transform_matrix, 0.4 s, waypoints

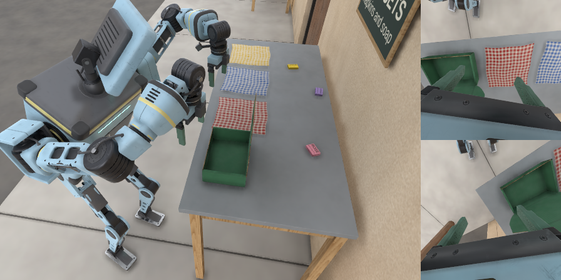R 472 40 353, 0 0 -100, 0 100 0, 110. L 363 445 288, 0 0 -100, 0 100 0, 110. Base. Camera 832 -514 973, -33 62 -71, 88 47 0
right matrix: -1.000 0.001 0.001 0.472 0.001 1.000 -0.004 0.040 -0.001 -0.004 -1.000 0.353; gripper: 0.110
left matrix: -1.000 0.000 0.002 0.363 0.000 1.000 0.000 0.445 -0.002 0.000 -1.000 0.288; gripper: 0.110
base: 0.000 0.000 0.000

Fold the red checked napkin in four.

right matrix: -1.000 0.001 0.002 0.471 0.000 1.000 -0.004 0.040 -0.002 -0.004 -1.000 0.354
base: -0.003 0.065 0.051
